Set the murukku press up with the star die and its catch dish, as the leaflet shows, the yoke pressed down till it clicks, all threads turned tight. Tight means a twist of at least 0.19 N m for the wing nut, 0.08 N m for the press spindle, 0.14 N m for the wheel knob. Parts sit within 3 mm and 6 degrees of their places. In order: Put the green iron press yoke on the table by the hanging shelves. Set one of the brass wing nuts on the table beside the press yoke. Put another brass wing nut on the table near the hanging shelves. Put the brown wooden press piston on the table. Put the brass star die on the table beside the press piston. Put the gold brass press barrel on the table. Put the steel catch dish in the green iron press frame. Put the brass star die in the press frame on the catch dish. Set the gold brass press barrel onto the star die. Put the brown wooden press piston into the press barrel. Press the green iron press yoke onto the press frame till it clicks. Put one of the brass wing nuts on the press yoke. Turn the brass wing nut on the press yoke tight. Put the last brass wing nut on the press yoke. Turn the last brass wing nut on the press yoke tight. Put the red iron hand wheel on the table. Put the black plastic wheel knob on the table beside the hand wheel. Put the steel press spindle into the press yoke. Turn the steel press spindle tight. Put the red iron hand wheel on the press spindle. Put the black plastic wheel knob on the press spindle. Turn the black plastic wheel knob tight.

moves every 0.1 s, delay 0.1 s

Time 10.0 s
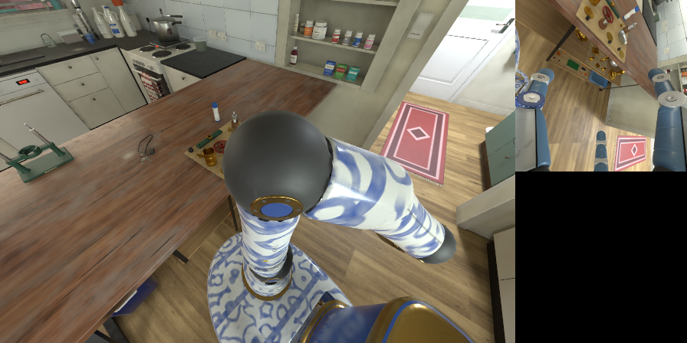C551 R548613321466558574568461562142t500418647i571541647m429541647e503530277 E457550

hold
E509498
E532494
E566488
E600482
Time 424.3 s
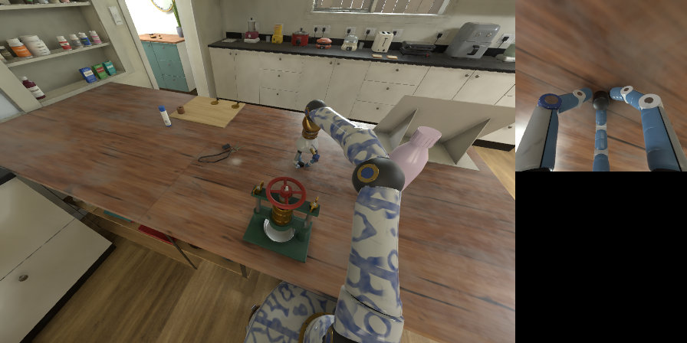C546 R550636394500600500406500534031t500477646i520511646m480512646e564572315 E520546

Rt500504500i496498500m504498500
Rt500504500i496498500m504498500
Rt500504500m504498500
Rt500500501i500499500m500499500
Rt500506497i492495496m508495496
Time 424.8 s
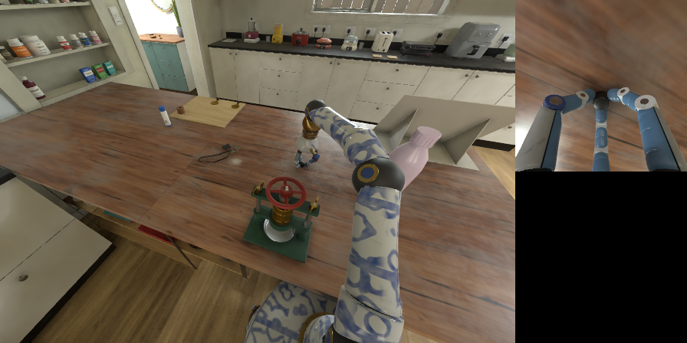C546 R549636394500600500406500534023t500481647i517510647m483510647e564572315 E520546

Rt500512494i484491491m516491491
R500499500t500517491i479488487m521488487
R500492500i480489488
R500484500
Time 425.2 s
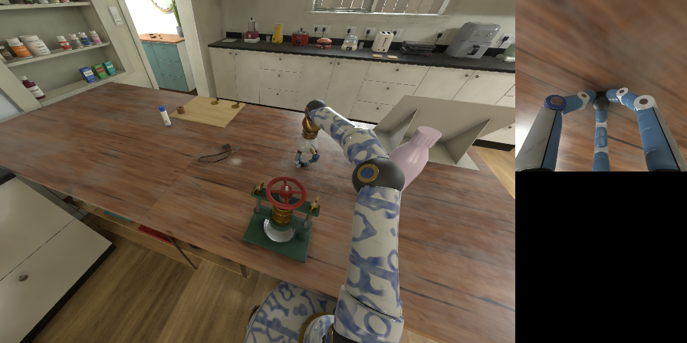C546 R549636394500600500406500534019t500483646i515508645m484509646e564572314 E520546

R500479499
R500477499
R500477500
R500480500
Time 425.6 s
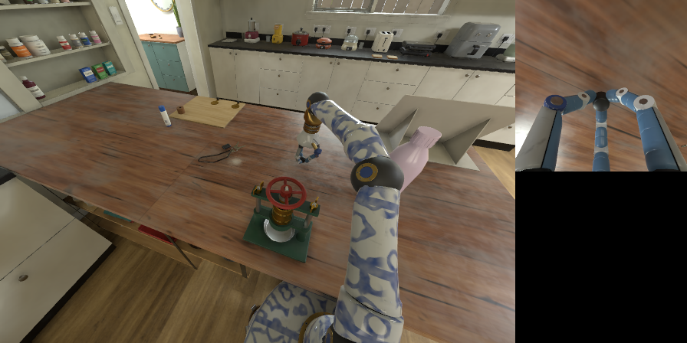C546 R549628394500600500406499534019t500483645i515508645m485509645e563571314 E520546

R500488500
hold
hold
R500500500
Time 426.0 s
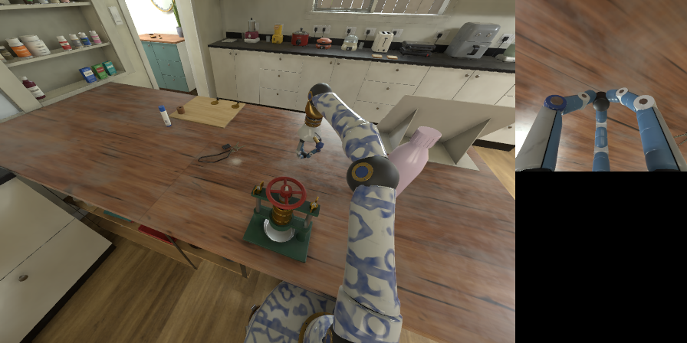C546 R549622394500600500406500534019t500483645i515508645m485509645e561570314 E520546

R500497499500499500500
R498485498501494499500
R496471495504489499500e502487490
R489459486510482499500i480491489e512467471
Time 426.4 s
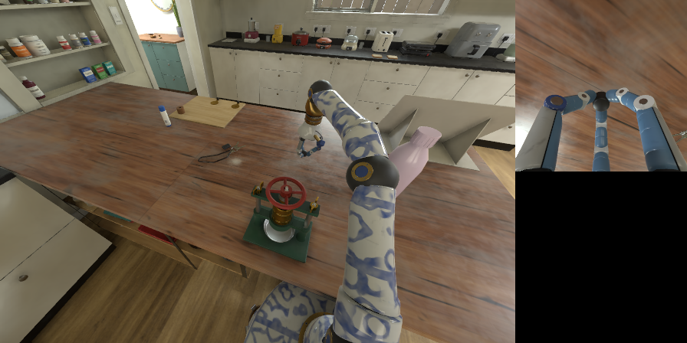C546 R549618394500600501404500529019t500483645i515508645m485509645e560570314 E520546

R484452477516476498500
R480450467519469496500
R477454461519465494500
R477459457513463492500
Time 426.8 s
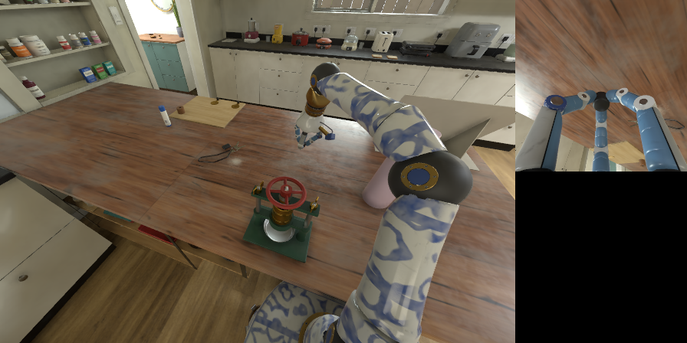C546 R542599384500597524400502491019t500483645i515509645m484509646e565552296 E520546

R477461454507461490500e498473449
R478464453502460489500e497481458
R480466450499459489500e496486464
R480468448496459489500e498491471
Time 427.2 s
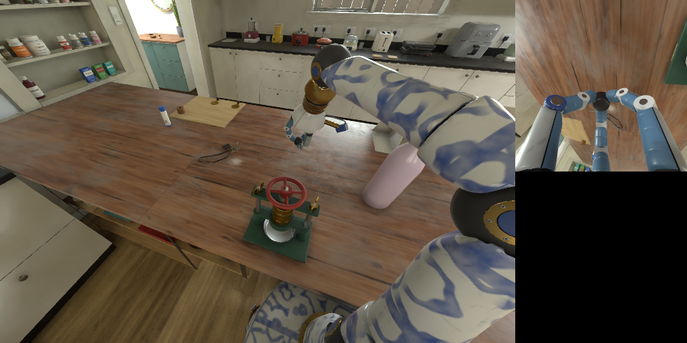C546 R531582363497594533427520435019t500483645i515509645m484509646e564537269 E520546

R482470448493459489500
R483473446488460490500
R483476444484462491500
R484481444483466493500
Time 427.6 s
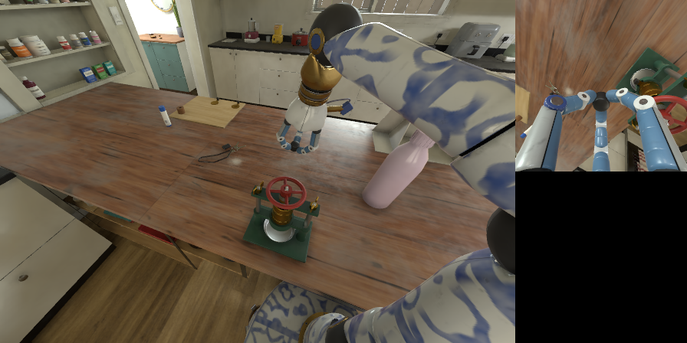C546 R524572343497598521471519406019t500483645i515509645m484509646e565536263 E520546

R486486445484470494500
R489496452488476496500
R491506462492483498500
R495515475495491499500
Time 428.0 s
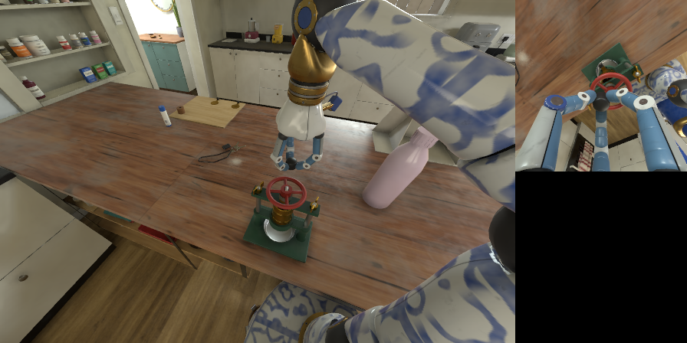C546 R518568322501600503510503401019t500483645i515509645m484509646e567536264 E520546

R498518485e512503496
R499512494
R500504498499500501500
hold
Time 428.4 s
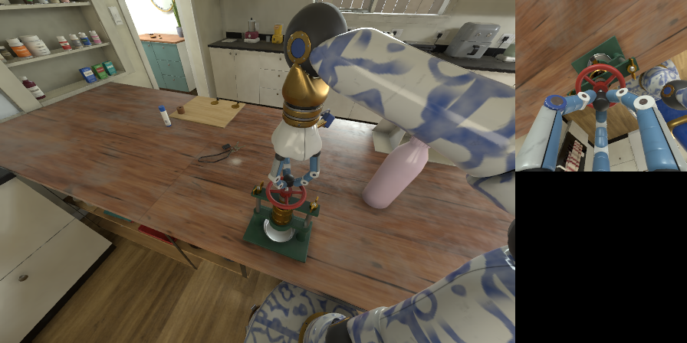C546 R517574316502600500515499401019t500483645i515509645m484509646e571537263 E520546

hold
R500500500
hold
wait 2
R500504500500500501500
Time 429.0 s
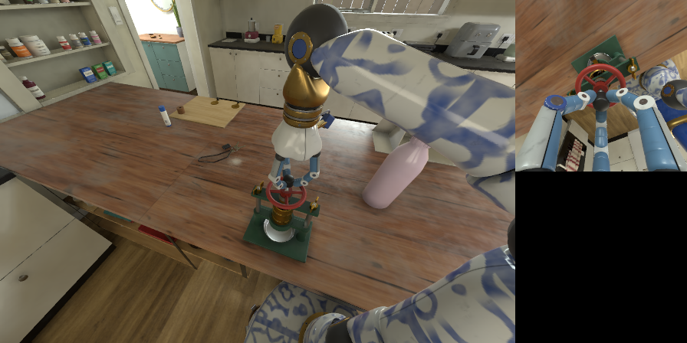C546 R517574316501600499516499401019t500483645i515509645m484509646e572538263 E520546

R500509500
R501509500499500501500
R500507500
R500506500
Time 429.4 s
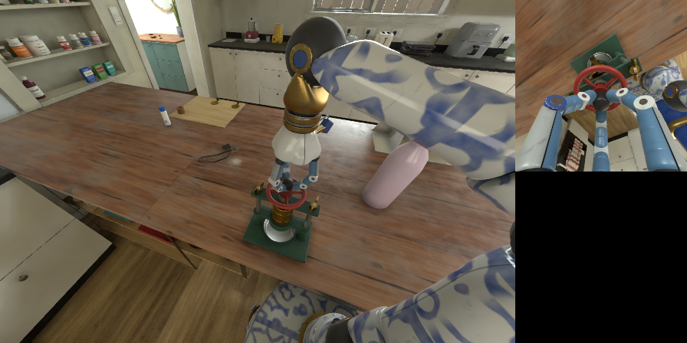C546 R517577316500600498516499401019t500483645i515509645m484509646e573538263 E520546

R500506500
hold
hold
R501501500500512500500
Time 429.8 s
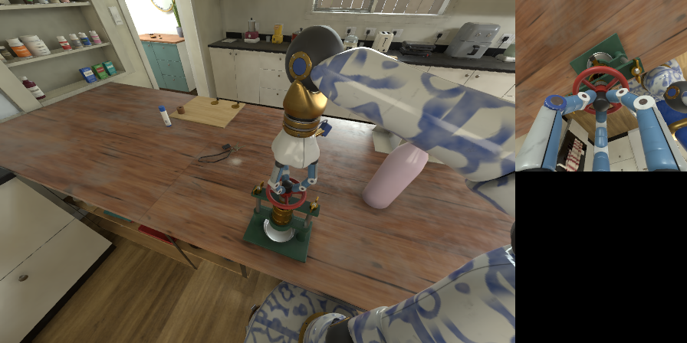C546 R517579316500600498516499401019t500483645i515508645m484509646e574539263 E520546

R501501500500526500500
R501501500500540500500e485491480
R501501500500550499500
R501501500500556499500
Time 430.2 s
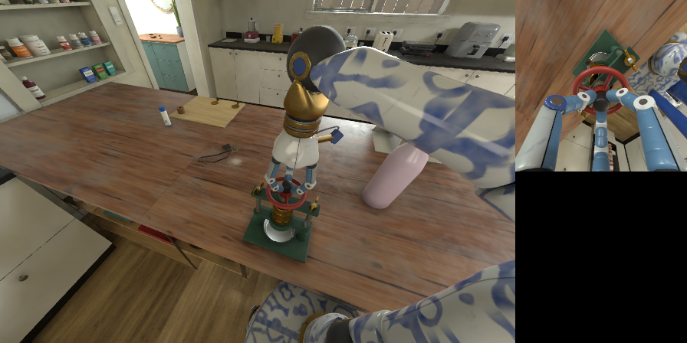C546 R517579316499600499474499403019t500484645i514509645m484510646e571537259 E520546

R501501500500557500500e484494483
R501501500500557500500
R501501500499557499500
R501501500499556500500
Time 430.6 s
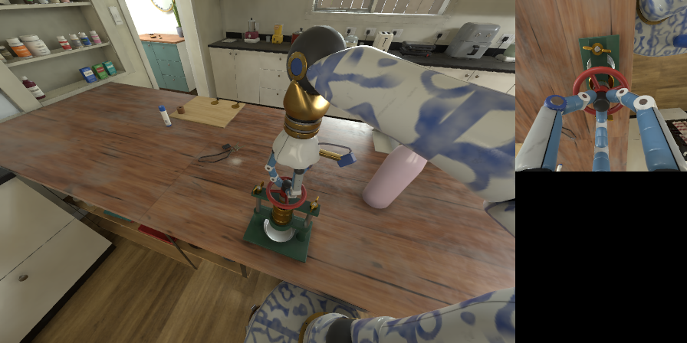C546 R518579316500600500412500453019t500484645i515509645m484510646e564534252 E520546

R501501499500556500500e498499497
R501501499500556499500
R501502500499557499500e500500501
R500501500499557499500t500513494i480491489m519487488e502501503
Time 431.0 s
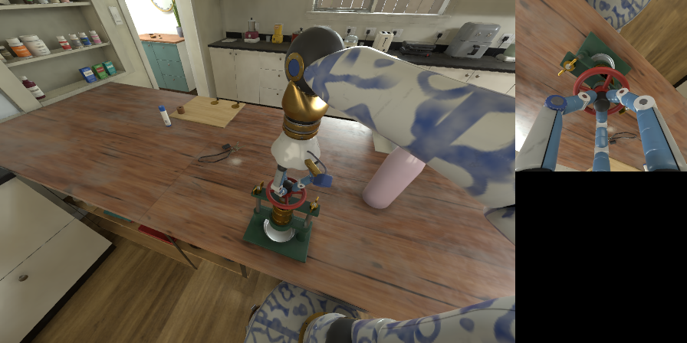C546 R517579316501600501405500530019t500484645i515509645m485510646e562533249 E520546

R501501500500557500500
R500502499500557499500e500500499
R500502499500557499500e500500501
R500501500500557500500
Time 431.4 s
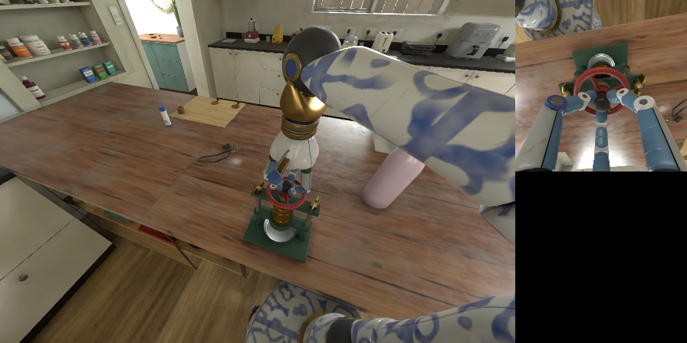C546 R517579315502600500466500594019t500484645i514509645m484510646e562533250 E520546

R501501500500557500500e498500500
R501502500499557500500e500500502
R501502500499557500500
R500502500500557499500e499499501
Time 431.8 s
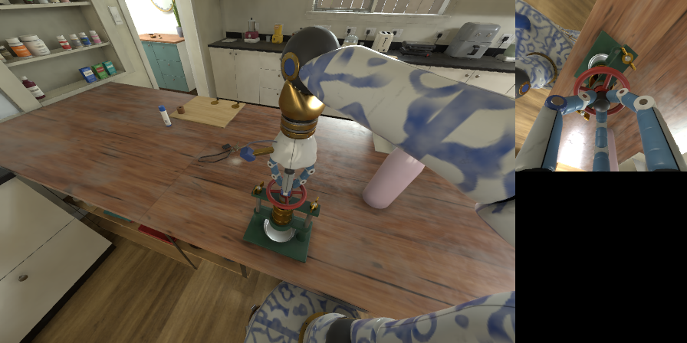C546 R517579316501600499536500593019t500484645i515509645m484510646e561533250 E520546

R500502500500556499500
R501502500499557500500e499500501
R500502500499557500500
R501502500500557499500e499500500
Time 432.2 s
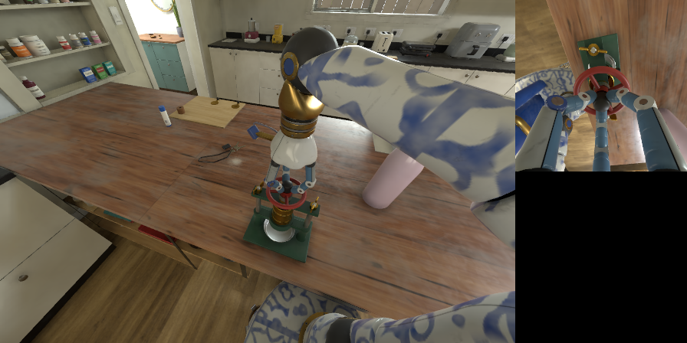C546 R517579316501600498596500529019t500484645i515509645m484510645e559533250 E520546

R500502500500555499500t500510495i484494492m515490492
R501502500500548500500t500503499i494498498m505497498
R500502500500539500500t500499500i501500500m500501500
R500502500499523500500t500499500i501501500m499501500
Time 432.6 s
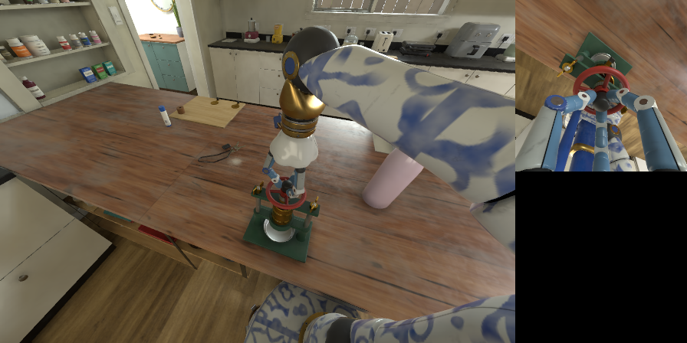C546 R517579316500600499595499468020t500483646i515509646m484510646e559533250 E520546

Rt500498500i501501500m498501500
Rt500498500i501502500m498500500
Rt500497500i502502500m497501500
Ri502502500
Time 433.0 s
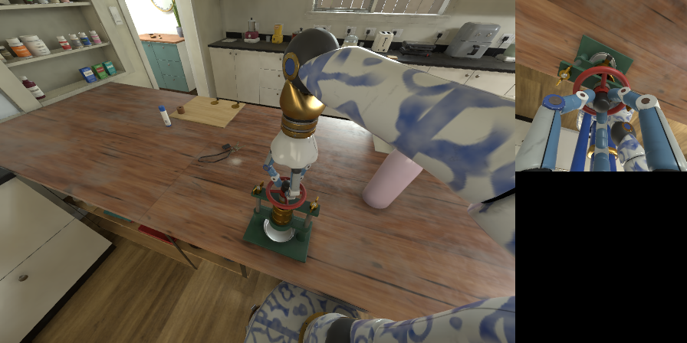C546 R517580316500600498589499455025t500481646i518510646m482511646e558532249 E520546

R500500500500495500500m499500500
R500500500500487500500t500498500
R500499499501470500500t500497500i501501500m499500500
R500499499501453500500t500497501i501501501e515504510
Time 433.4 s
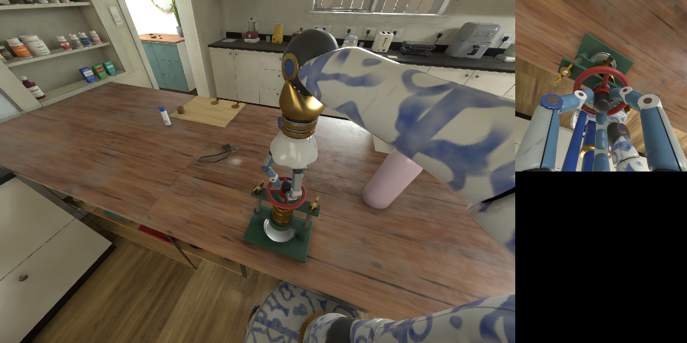C546 R517580316500600498595499468029t500478646i519511646m480512646e558532249 E520546

R501499499500443500500i501501501m499500501
R501500499500441500500
R501499499500441501500i501500500
R501499499500440501500e517506514
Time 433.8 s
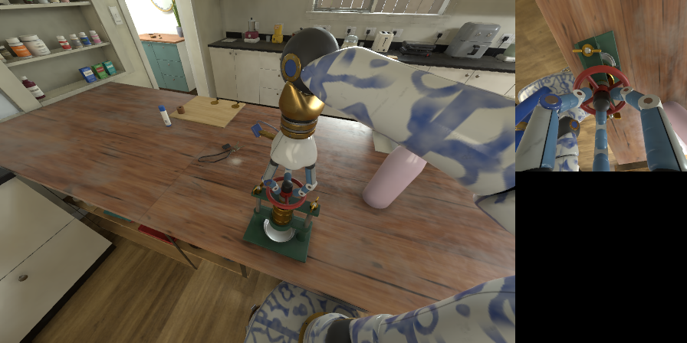C546 R517580316502600499589499546033t500475647i521513647m479512647e565534254 E520546

R501499500500440501500
R501499499500441501500
R501499500500441501500
R501500500500440500500
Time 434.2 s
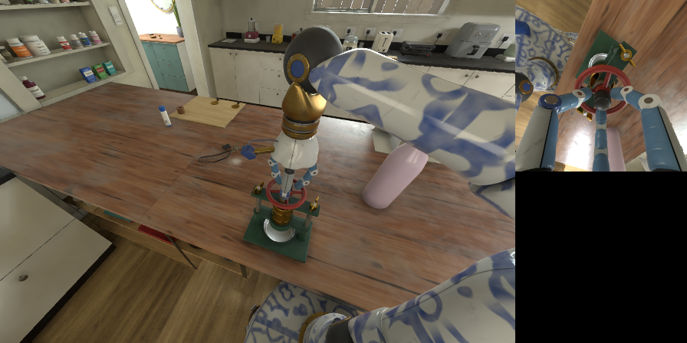C546 R517579316501600499522500598033t500475647i521512647m479512647e573538262 E520546

R500500500500440500500e514514526
R500499501500441501500e505507513
R500499501500441501500e500501503
R500499500500440500500e498499499
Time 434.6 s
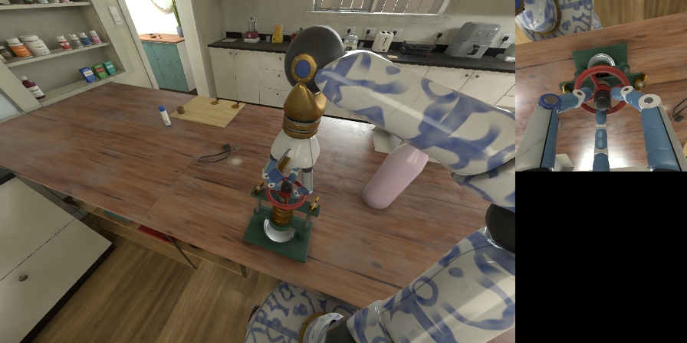C546 R517579316500600500439500580033t500475647i521512647m479512647e579543272 E520546

R500500500500440500500e498499500
R500500499500440500500e500501502
R500500500500440500500e501501502
R500500500500440500500e500500501
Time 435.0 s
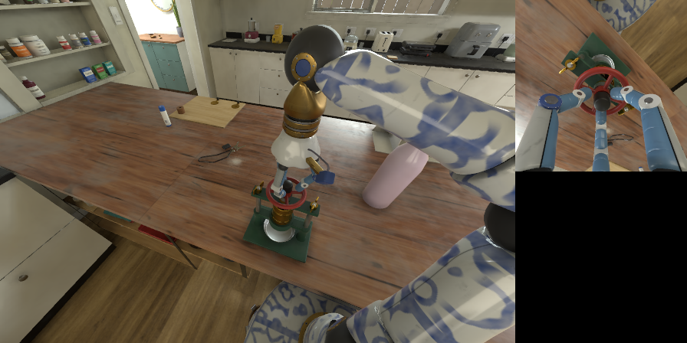C546 R517579316501600499400501505033t500475647i521512647m479512647e579544272 E520546

R500500500500440501500e499499499
R500500500500440501500e499499497
R500499500500440501500e501501501
R500499500501441500500t500502500i499499500m502499500e501501503
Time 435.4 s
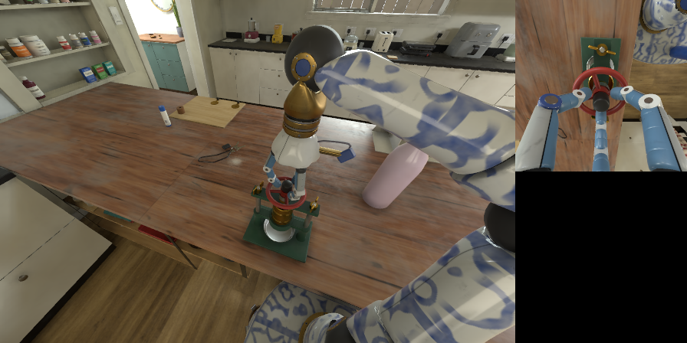C546 R517579316500600499432499427033t500475647i521512647m479512647e579543272 E520546

R500500500501453500500t500505500i496497500m505497500e499499497
R500500499500468500500t500505500e498498496
R500500499500484500500t500505500i495498500m505497500
R500500500500494500500t500501500i495498500m501500500
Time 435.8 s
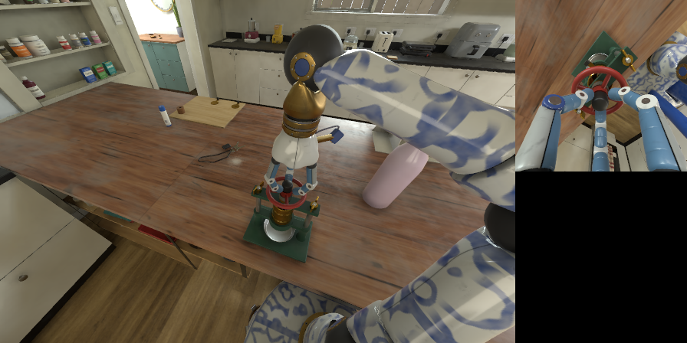C546 R517579316501600499485499401026t500479647i518510647m482509647e579543272 E520546

Ri495498500m501501499
Ri495497500
R500500500500501500500t500504499i497498499m505498498
R500500500500510500500t500510496i490494494m514493494
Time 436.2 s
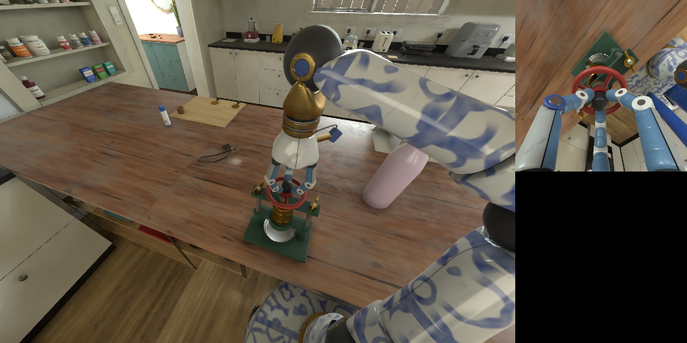C546 R517579316501600499487499401023t500480647i514508647m481510647e579543272 E520546

R500500500500523500500t500514493i485491490m519490490
R500499499500537500500t500513494m517490491
R499499499500548500500i484493491e483485472
R499499500500553500500t500514494i482493490m517488490
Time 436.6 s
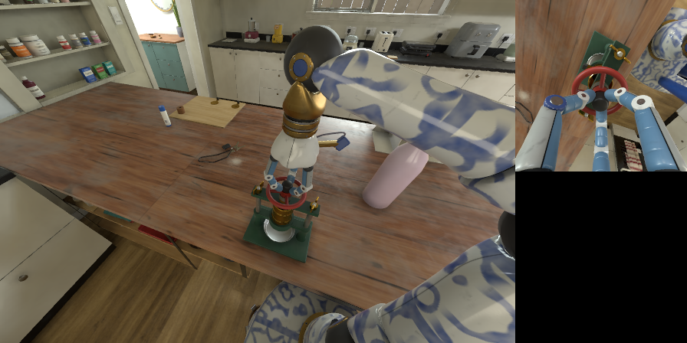C546 R517579316500600499442499418019t500482646i514506646m484510646e575539264 E520546

R499499500500556499500t500515492i480492488m519486488
R499499500500556499500t500517492i478491487m521485487
R499499500500555499500i477492486e479491480
R499499501500555500500m520485487
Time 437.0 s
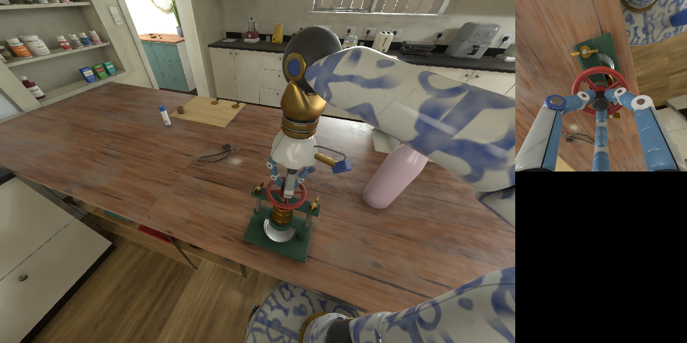C546 R517579316501600499401501485019t500482646i514506646m484510646e566535255 E520546

R499499501500556500500
R499499501500556500500e485496489
R499499501500555500500e490497494
R500499502500555500500
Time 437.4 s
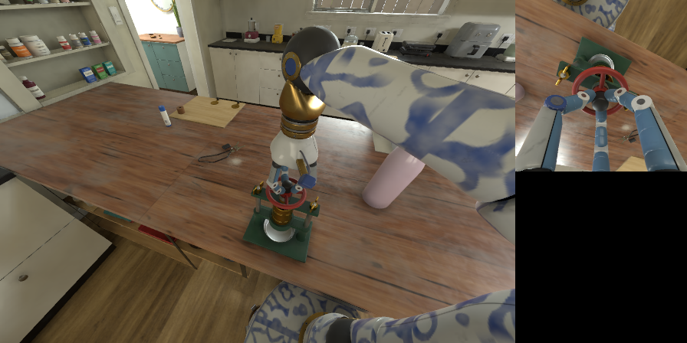C546 R517579316501600499415501553019t500482646i514506646m484509646e562533251 E520546

R500499502500555500500e498500501
R500499501500555500500t500517491i477493486m519485487
R501499501500555500500e500500501
R501499501500555500500e501500502
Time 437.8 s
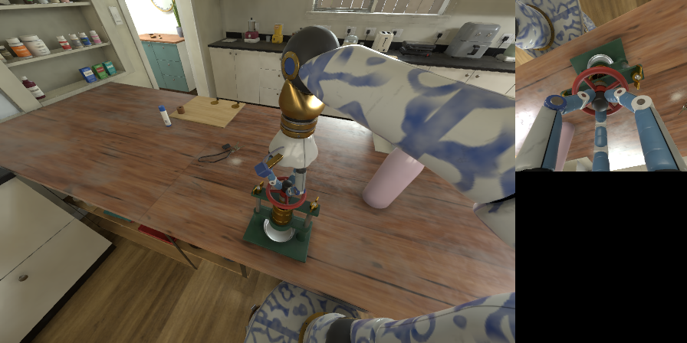C546 R517579316500600499479501598019t500482646i514506646m484509646e560533250 E520546

R501499501500556500500
R501499501500556500500e500500501
R501499501500555500500
R501499501500555500500e501500500
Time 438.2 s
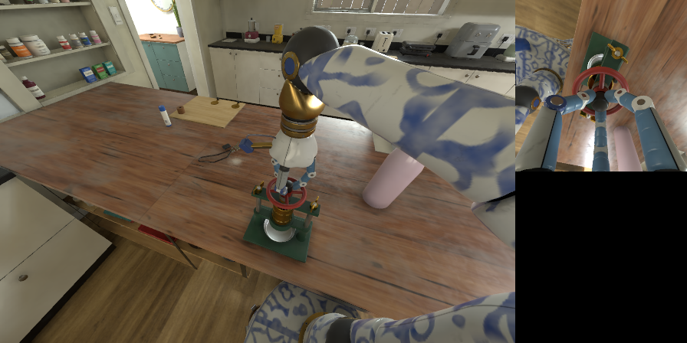C546 R517579316501600499556500583019t500482646i513507646m483509646e560533250 E520546

R501499500500555500500i478493487e502500501
R501499500500555500500
R501499499500555500500t500514493i482493489m518487489e502500500
R501499499500549499500t500506497i492497496m508494496
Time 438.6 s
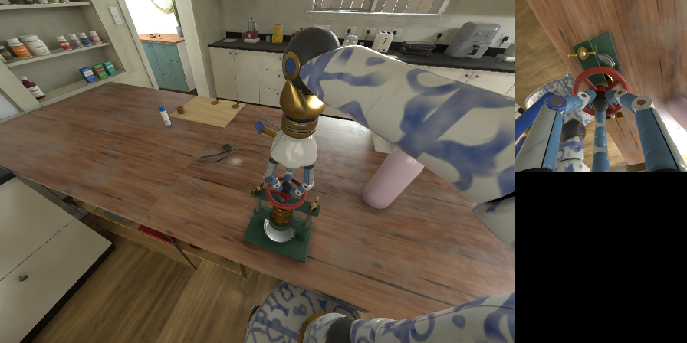C546 R517579316500600499600500508019t500482646i513508646m483509647e560533250 E520546

R501499499500540500500t500499500i500499500m499500500
R500499499500525500500t500499500i501501500
R500500500500510500500t500499500i501501500m498500500
R500500500t500498500m498500500
